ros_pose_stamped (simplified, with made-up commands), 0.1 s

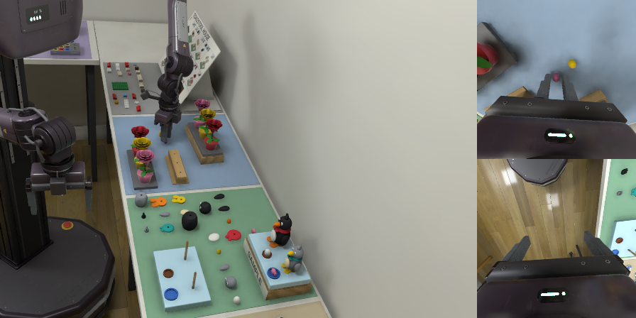R 390 -223 174, 0 0 -100, 71 71 0, 110. L 272 355 28, 0 0 -100, -18 98 0, 23. Base. Camera 1048 -773 975, -32 74 -59, 85 49 16
right_pose: {position: {x: 0.3896, y: -0.2233, z: 0.1737}, orientation: {x: -0.383, y: -0.924, z: 0.000, w: 0.002}}
right_gripper: {position: 0.1100}
left_pose: {position: {x: 0.2719, y: 0.3554, z: 0.0280}, orientation: {x: -0.092, y: 0.996, z: -0.001, w: 0.001}}
left_gripper: {position: 0.0231}
base: {forward: 0.0000, left: 0.0000, turn_left: 0.000}

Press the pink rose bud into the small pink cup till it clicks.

right_pose: {position: {x: 0.3894, y: -0.2232, z: 0.1737}, orientation: {x: -0.383, y: -0.924, z: 0.000, w: 0.002}}
left_pose: {position: {x: 0.2718, y: 0.3553, z: 0.0284}, orientation: {x: -0.092, y: 0.996, z: -0.001, w: 0.001}}
left_gripper: {position: 0.0001}
